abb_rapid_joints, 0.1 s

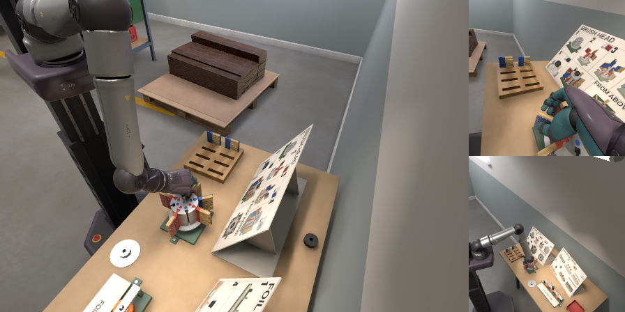R joints -2 75 -14 91 -99 -58 48, 454 72 956, -32 19 -93, 46 89 2, 22, tips 15 28 124, 23 65 125, 6 65 125, -10 41 62, -22 40 56. Torso joints 968. Base. Camera 925 -215 1625, -46 54 -71, 74 67 3
MoveAbsJ [-1.6,75.4,-14.2,91.4,-98.8,-58.1,48.4], vmax, fine, tool0;
g_MoveTo 21.8;
Set_thumb [15.1,28.2,124.4];
Set_index [23.3,65.0,125.3];
Set_middle [5.6,65.0,125.0];
Set_ring [-9.9,41.4,62.4];
Set_little [-21.9,39.6,55.8];
Set_torso [968.2];
Set_base [0.0,0.0,0.0];

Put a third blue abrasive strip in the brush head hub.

MoveAbsJ [-2.7,71.1,-14.9,94.9,-99.5,-58.2,48.7], vmax, fine, tool0;
g_MoveTo 22.3;
Set_thumb [15.2,28.1,124.5];
Set_index [23.4,64.9,125.3];
Set_middle [5.7,64.7,125.0];
Set_ring [-9.7,41.0,64.0];
Set_little [-21.4,39.6,57.7];
